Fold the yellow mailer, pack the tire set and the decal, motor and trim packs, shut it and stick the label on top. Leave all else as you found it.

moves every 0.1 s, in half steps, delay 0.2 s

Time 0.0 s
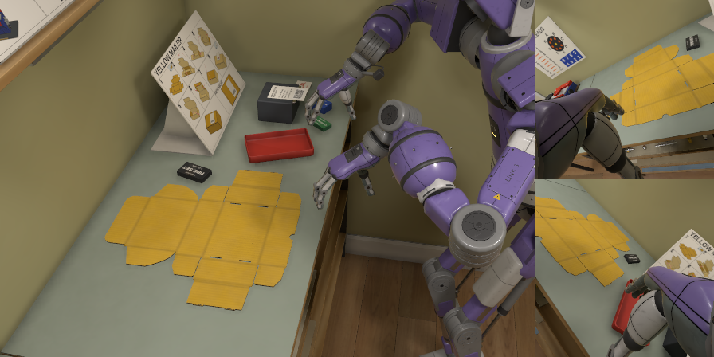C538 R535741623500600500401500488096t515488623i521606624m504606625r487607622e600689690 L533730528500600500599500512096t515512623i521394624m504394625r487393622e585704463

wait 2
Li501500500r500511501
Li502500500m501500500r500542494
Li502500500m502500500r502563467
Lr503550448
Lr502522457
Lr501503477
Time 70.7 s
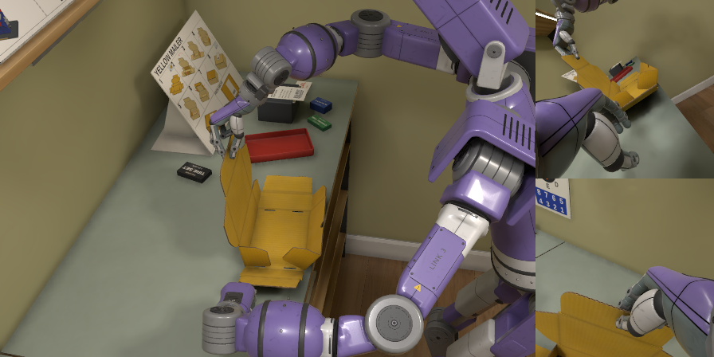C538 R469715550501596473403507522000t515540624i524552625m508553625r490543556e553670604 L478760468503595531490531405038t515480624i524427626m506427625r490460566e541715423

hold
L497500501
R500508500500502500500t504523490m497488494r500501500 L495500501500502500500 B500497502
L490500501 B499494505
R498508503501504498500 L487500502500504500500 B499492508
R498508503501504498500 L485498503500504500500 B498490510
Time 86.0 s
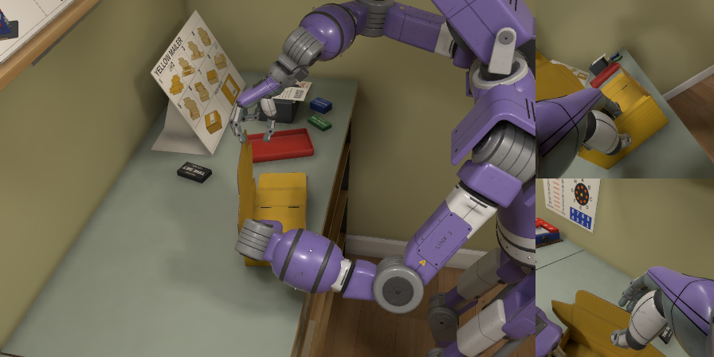C538 R487703550494597476400495505038t515520625i524573625m506573625r490540566e557665621 L492766518501599516485516402004t515452622i523433624m506434624r490457554e552734464

R587572479509496528500e509542517
R570594471508496526500e492564498
R556598468508494526500e485574482
R553606469508494526500e482586471
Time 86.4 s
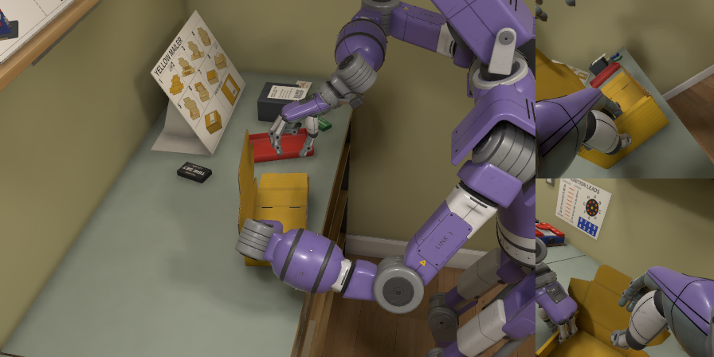C538 R506715547475595482403475502038t515520625i524573625m506573625r490540566e562669629 L492766518501599516485516402004t515452622i524433624m506434624r490457554e552734464

R551602468508496526500e484590463
R550604469508496526500e489596456
R549600468508496526500e496594451
R551606468508496526500e502598445
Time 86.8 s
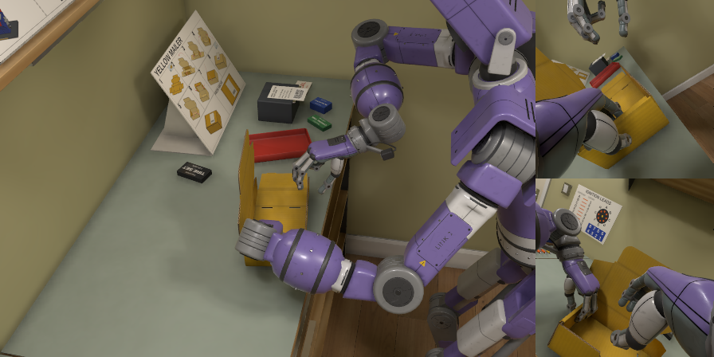C538 R516736541458590487409458496038t515520625i524573625m506573625r490540566e559686624 L492766518501599516485516402004t515452622i524433624m506434624r490457555e552734464

R547602467507496527500e507592441
R525588466506496522500e507574444
R502572464504498514500e505556447
R480546470503498506500e501530463
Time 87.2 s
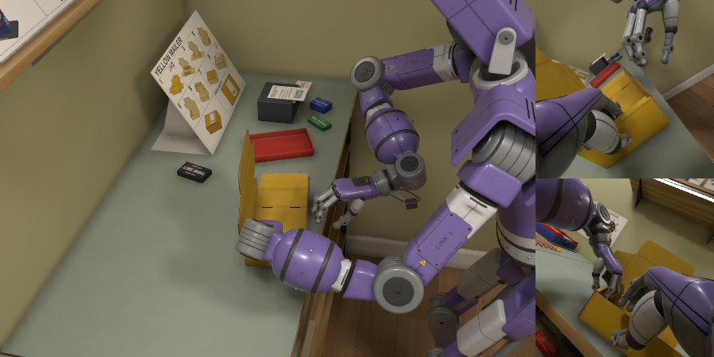C538 R526757534443581491419442491038t515520625i524573625m506573625r490540566e559706613 L492766518501599516485516402004t515452622i524433624m506434624r490457554e552734464

R473524479e505518484
R473508491500500500500e507512500
R480502498e509508508 L502504501
R490498501e505504507 L505508503494496499500
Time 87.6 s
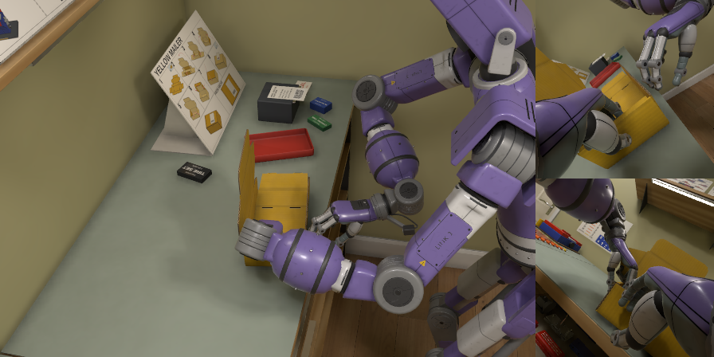C538 R522766528439579492422438489038t515520625i524573625m506573625r490540566e560714605 L492766518501599516485516402004t515452622i524433624m506434624r490457555e552734464

R495498501 L508510507489494498500
Rm500502501 L509514508482494499500
Rm500503501 L507516508475496499500
Rm500504501 L507518508470498499500t501475486i498516494m500514494
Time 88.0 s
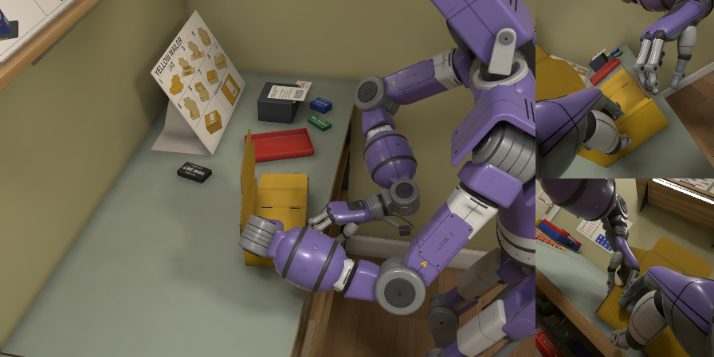C538 R520765528439579492422438489036t515520625i524573625m506570624r490540566e561716605 L493766518500599512488512401004t515453623i524434624m505434624r490457554e553735464

Rm500505501 L505520507470500496500
L506520506479502497500t505470483i498514496
Rm500505501
hold
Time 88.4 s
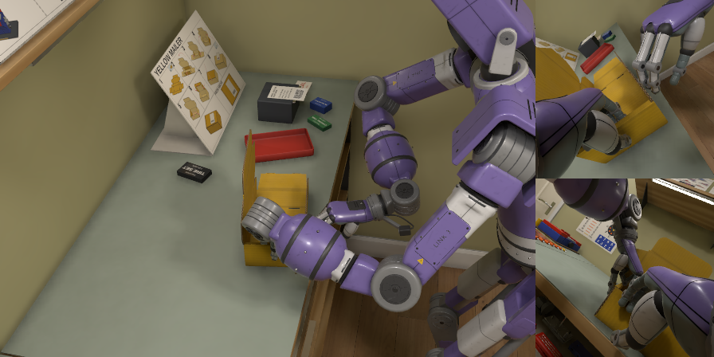C538 R520765528439579492422438489037t515520625i524573625m506572625r490540566e561716605 L493766519497600494491494401004t514453623i523435624m506435624r490458553e551734464

L504518500496502495500
R500498504
R515484518 L503522499502502497500
R528468535501498494500 L501526498507500495500
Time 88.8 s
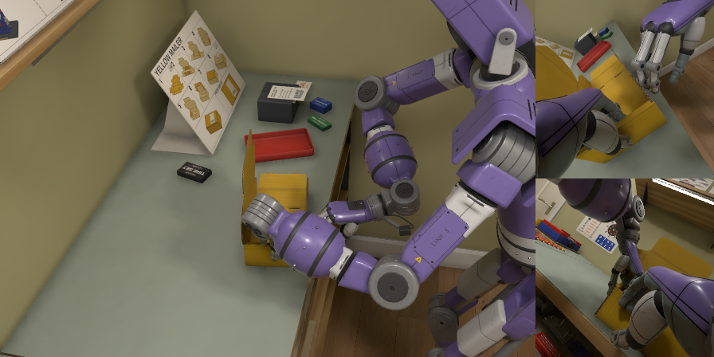C538 R520765529439579492422438489038t515520625i524573625m506574625r490540566e561716605 L493766519497600492490492401003t514454623i523435624m506435623r490457555e550733465

R518452557504494481500m500498500e503440571 L501528498509500496500
R493444575508488467500e502396596 L499532497507500495500
R472442588510482459500e517366610 L498532499505500496500
R463446594506478457500e539358608 L500532500
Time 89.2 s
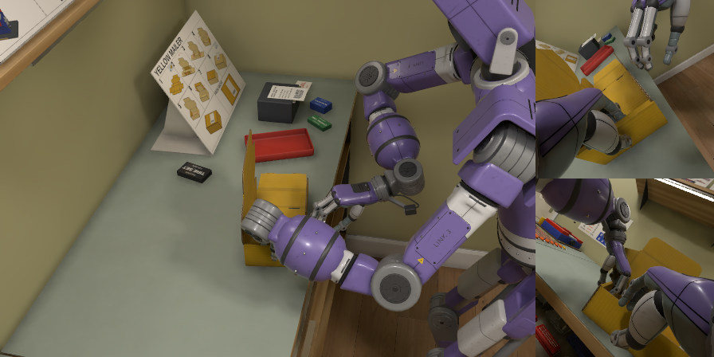C538 R524759535443582491419443487039t515520625i524573625m506576626r490540566e562710614 L493766519498600498490498401003t515454623i523435624m506436623r490456556e551734465

R454460603500474465500e567376604
R448482609493470477500e585412589
R443498613486468487500e585444568
R441506614483468493500e566464546
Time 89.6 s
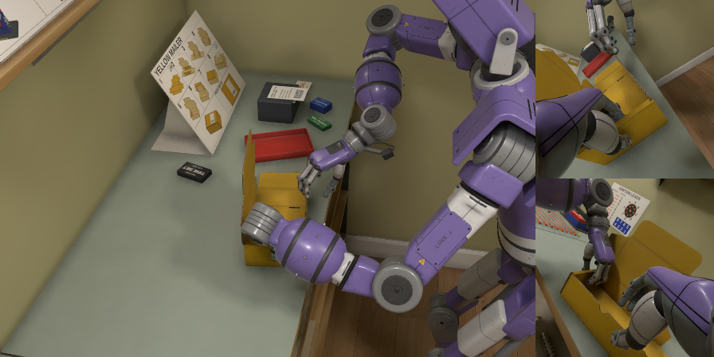C538 R518749557471595487410469469038t515520625i524573625m506574626r490540566e570683636 L493767519497600501489501401003t515454623i523436624m506436623r490456556e552734464

R437510616481468496500e542474527
R437514616481466496500e512488507
R438512614482466494500e488502493
R439514608482468494500e466520478
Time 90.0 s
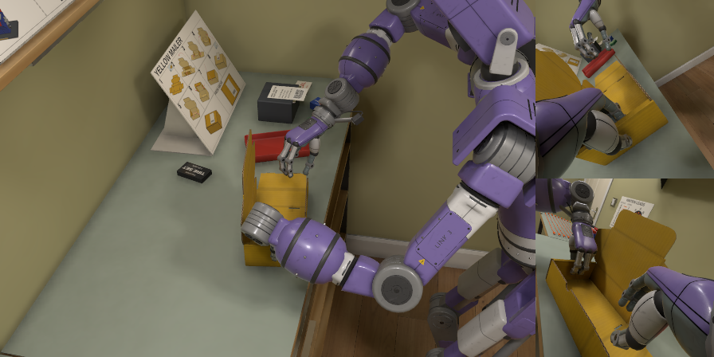C538 R509750577479594472417468455038t515520625i524573625m506574626r490540566e584674646 L493767519497600501489501401003t515454623i523436624m506436623r490456556e552734464

R438524582486476496500e447538464
R429530558489482498500
R431540534495488497500
R434538514
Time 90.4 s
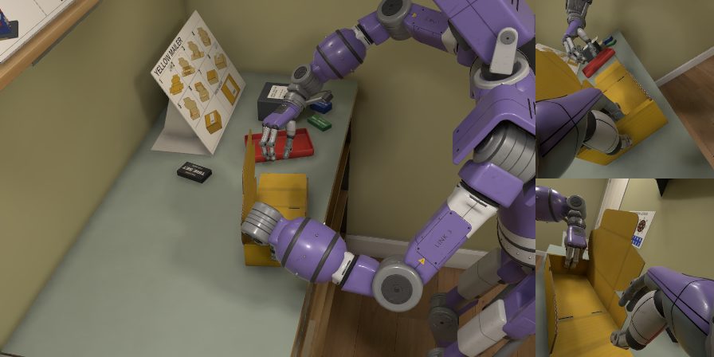C538 R496753600490590457428464441038t515520625i524573625m506574626r490540566e577678642 L493767519497600501489501401003t515454623i523436624m506436623r490456556e552734464

R436542502
R450532499
R472518500
R489506503
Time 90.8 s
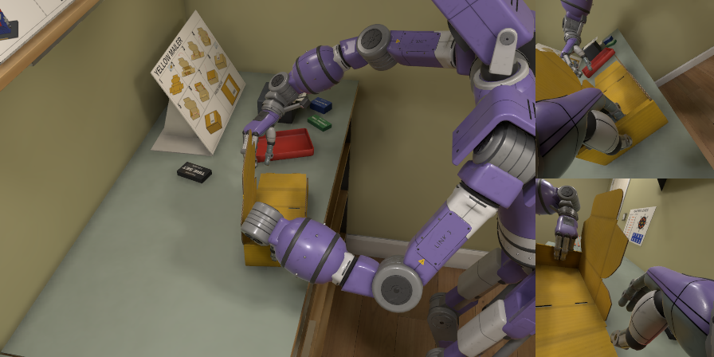C538 R483761602493589455430463438038t515520625i524573625m506574626r490540566e563692628 L493767519497600501489501401003t515454623i523436624m506436623r490456556e552734464

hold
hold
hold
hold
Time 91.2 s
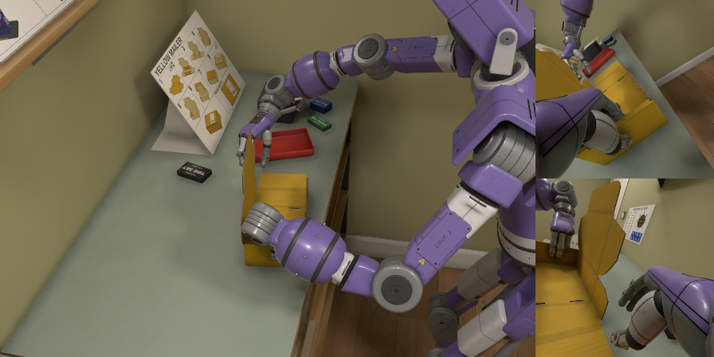C538 R481762602493589455430463439038t515520625i524573625m506574626r490540566e561696623 L493767519497600501489501401003t515454623i523436624m506436623r490456556e552734464

R494504503
R492504502
hold
hold
hold
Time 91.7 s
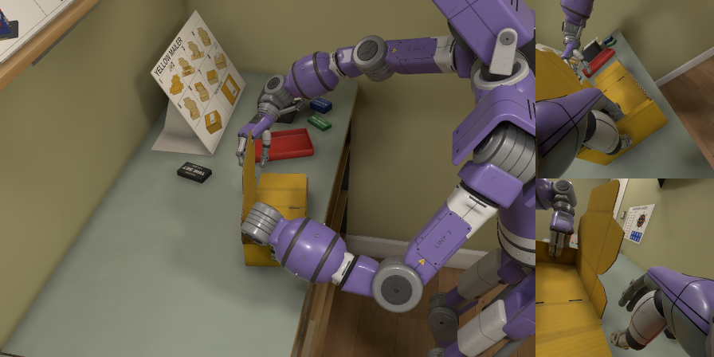C538 R481762603493589455430463439038t515520625i524573625m506574626r490540566e560696622 L493767519497600501489501401003t515454623i523436624m506436623r490456556e552734464

R494518475
R495532453499500502500
R510532455500494507500
R527520474505488515500
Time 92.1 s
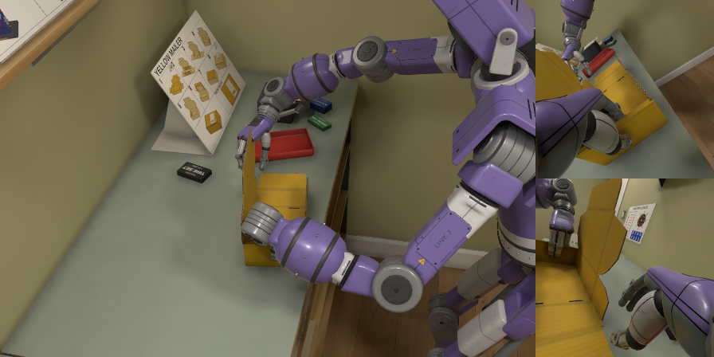C538 R481764599493589455430463439038t515520625i524573625m506574626r490540566e560697621 L493767519497600501489501401003t515454623i523436624m506436623r490456556e552734464

R540510479514474531500
R544504477520464544500
R541500466529462545500
R532498454536466537500
